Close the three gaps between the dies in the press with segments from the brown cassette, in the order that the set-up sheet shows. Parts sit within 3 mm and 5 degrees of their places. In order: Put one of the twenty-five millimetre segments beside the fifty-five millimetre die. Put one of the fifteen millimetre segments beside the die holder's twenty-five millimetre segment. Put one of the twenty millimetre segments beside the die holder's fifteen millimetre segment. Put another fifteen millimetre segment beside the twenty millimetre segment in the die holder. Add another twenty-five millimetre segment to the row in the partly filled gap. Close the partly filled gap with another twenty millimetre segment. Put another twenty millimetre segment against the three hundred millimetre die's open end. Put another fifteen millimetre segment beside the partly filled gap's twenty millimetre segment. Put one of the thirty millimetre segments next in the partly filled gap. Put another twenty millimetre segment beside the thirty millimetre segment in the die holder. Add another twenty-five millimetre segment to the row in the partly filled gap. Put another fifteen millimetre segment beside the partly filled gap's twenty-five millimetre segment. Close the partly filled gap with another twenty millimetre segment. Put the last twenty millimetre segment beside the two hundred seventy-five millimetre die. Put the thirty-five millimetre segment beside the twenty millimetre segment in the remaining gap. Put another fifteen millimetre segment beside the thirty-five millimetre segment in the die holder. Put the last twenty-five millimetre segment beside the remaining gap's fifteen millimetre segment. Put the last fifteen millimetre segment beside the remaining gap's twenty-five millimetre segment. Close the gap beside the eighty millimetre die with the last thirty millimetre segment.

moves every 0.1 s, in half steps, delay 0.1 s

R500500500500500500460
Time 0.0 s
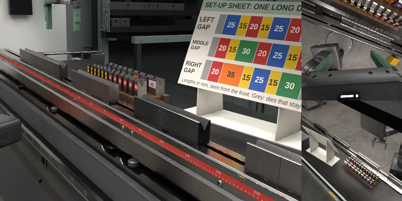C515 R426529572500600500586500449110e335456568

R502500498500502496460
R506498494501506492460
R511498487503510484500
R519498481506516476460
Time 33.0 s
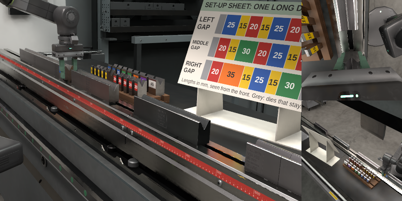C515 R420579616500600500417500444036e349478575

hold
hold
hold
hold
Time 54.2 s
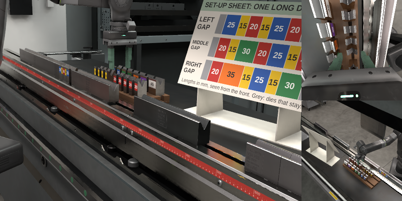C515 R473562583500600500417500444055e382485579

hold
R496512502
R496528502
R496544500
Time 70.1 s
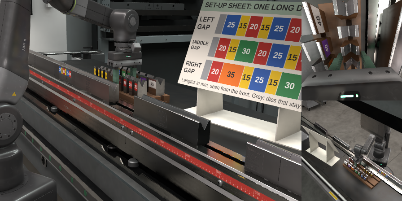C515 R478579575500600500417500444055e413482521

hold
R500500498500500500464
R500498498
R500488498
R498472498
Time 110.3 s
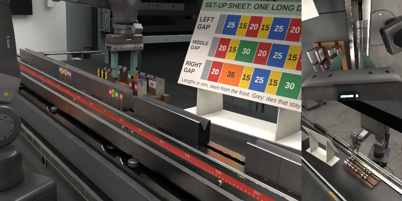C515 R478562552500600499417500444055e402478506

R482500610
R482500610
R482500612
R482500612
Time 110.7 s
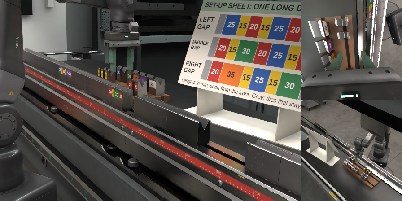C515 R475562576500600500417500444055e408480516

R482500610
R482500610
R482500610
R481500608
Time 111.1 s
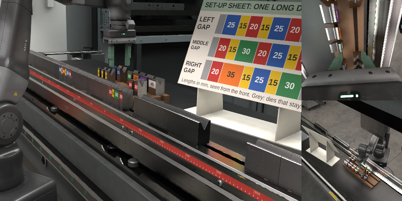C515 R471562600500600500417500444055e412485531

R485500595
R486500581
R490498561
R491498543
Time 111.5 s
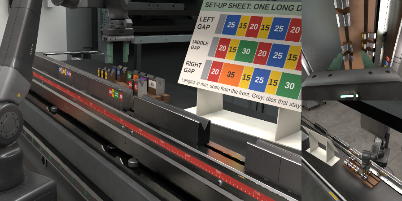C515 R468562618500600500417500444055e415491543

R496498524
R497500514
hold
hold
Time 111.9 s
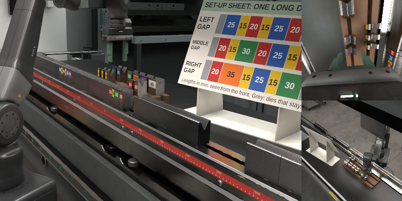C515 R468562622500600500417500444055e415492546

hold
R500498498
hold
R500498496
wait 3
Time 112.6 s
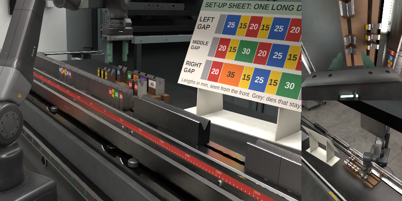C515 R468562622500600500417500444055e415492546

R502512500
R502526500
R502544498
R500554498
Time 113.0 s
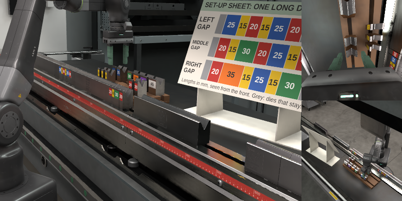C515 R468567622500600500417500444055e416493547

R498556498
R498546498
R500530498
R500516498
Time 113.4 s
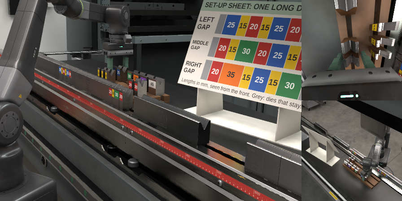C515 R468577622500600500417500444055e417494549

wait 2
R500498498500500500460
R500498498500500500460
R498500498500500500460
hold
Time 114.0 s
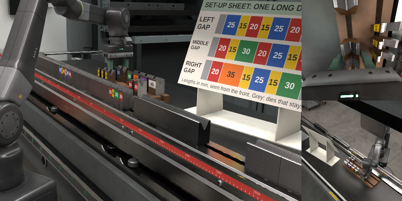C515 R468579622500600500417500444055e417494549

R500498498500500500460
R500498498500500500490
R500496498500500500490
R500486498500500500490
R500470498
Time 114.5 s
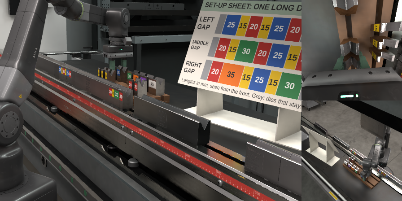C515 R468579622500600500417500444036e417494549

R498450498
R498434498
R500426498
R500428498
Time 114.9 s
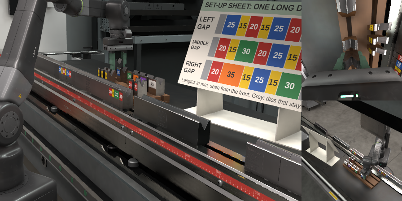C515 R468570622500600500417500444036e416493547

R500446498
R498466500
R498482500
hold
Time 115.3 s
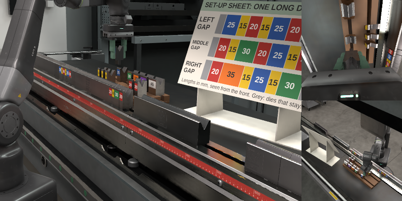C515 R468558622500600500417500444036e416492546

hold
hold
R503496484
R506496466
R510496441
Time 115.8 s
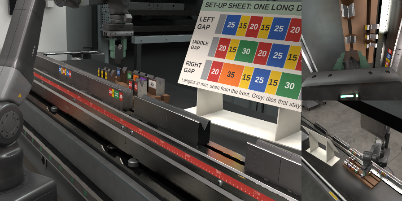C515 R468558621500600500417500444036e415492545

R513496425
R516496409
R517496399
R517494395
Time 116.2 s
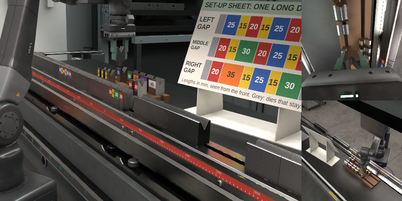C515 R471558606500600500417500444036e413486534

R519494394
R519496394
R517498395
R517496395
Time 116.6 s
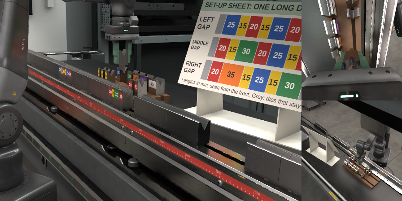C515 R475558583500600500417500444036e410482520

R517496395
R519496394
R519496394
R519496394500500498500
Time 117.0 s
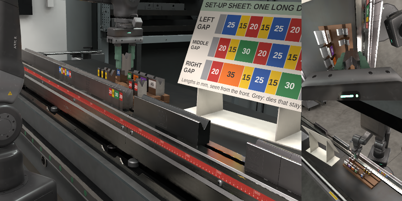C515 R480558558499600500417500444036e404479507

R517496397
R517496397
R519496396
R518496407
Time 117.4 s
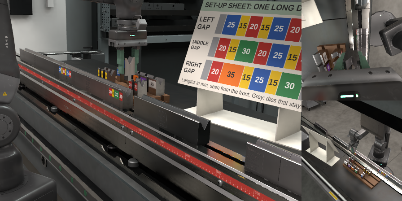C515 R483558535500600501417501444036e399478501

R513498421
R510504441
R507512457
R504530474
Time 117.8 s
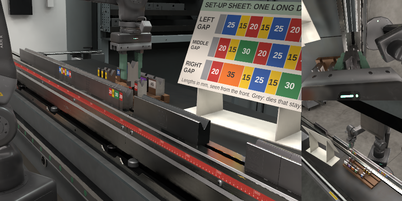C515 R486559520500600501417501444036e398478499

R503546486
R502550496
R500546500
R498536500
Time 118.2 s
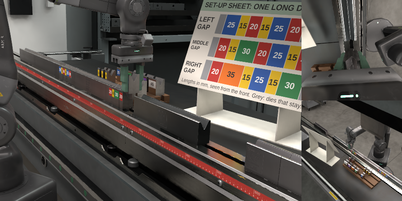C515 R487569517500600500417500444036e402478501

R498522500
R498508500
R498500500
hold
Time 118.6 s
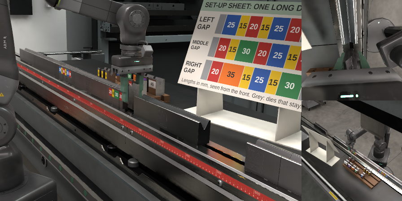C515 R487574517500600500417500444036e403478501

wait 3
R498496502
hold
R498498502
hold
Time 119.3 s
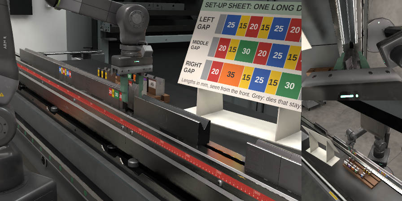C515 R487574517500600500417500444036e403478501

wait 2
R496498500
R496502502
R496506502
R496508502
R496508504
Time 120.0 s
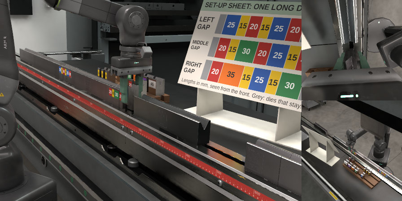C515 R486575517500600500417500444036e403478501

R496506504
R496506504
R496508502
R496508502
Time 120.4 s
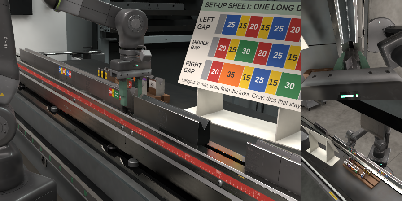C515 R486577518500600500417500444036e404478502

R498508502
R498508502500500500519
R498504500
hold
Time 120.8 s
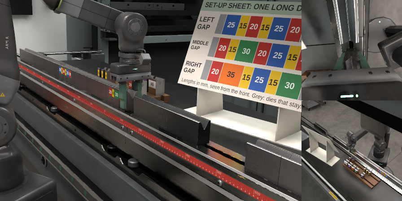C515 R486579519500600500417500444036e405478502

hold
hold
hold
hold
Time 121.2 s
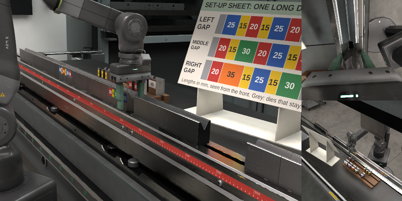C515 R485579518500600500417500444055e405478502

hold
R498480500
R498460500
R498442500
R498434502
R495442514
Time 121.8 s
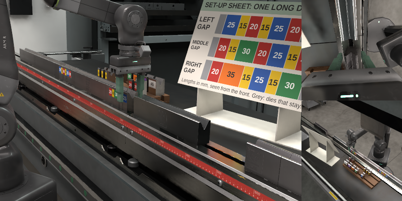C515 R485572518500600500417500444055e401478501

R490456531
R482474551
R475488570
R468496588
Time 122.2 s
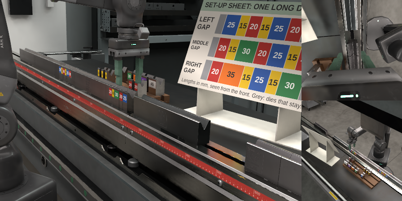C515 R483562527500600500417500444055e398478500

R467498597
R465500601
R465500601
R465500601
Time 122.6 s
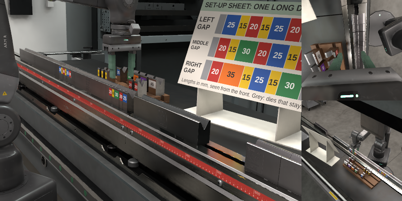C515 R476562547500600500417500444055e399478503

R465500601
R465500603
R465500601
R465500601
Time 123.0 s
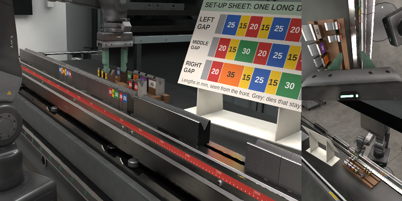C515 R469562567500600500417500444055e402479508

R465500601
R465500601
R465500599
R468500588
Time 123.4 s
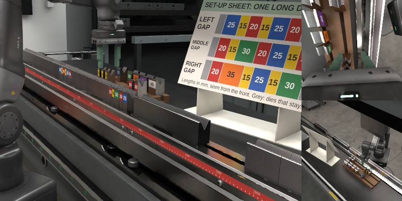C515 R461562591500600500417500444055e406481522

R473500576
R482500555
R487500539
R490498523
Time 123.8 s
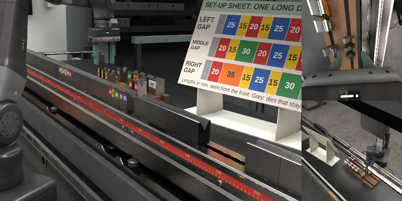C515 R457562605500600500417500444055e407484530

R495498512
hold
hold
hold
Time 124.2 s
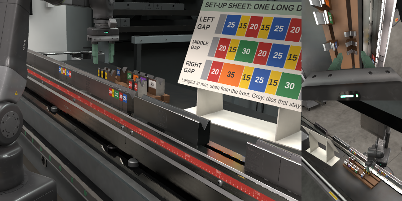C515 R455562609500600500417500444055e407485532

R498498498
hold
R498498496
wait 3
R500512498
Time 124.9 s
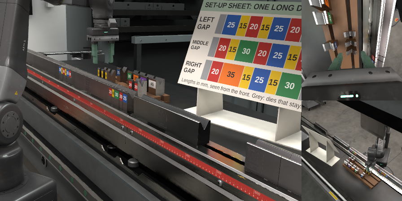C515 R455562609500600500417500444055e407484532

R500528498
R502544498
R500554498
R500556498
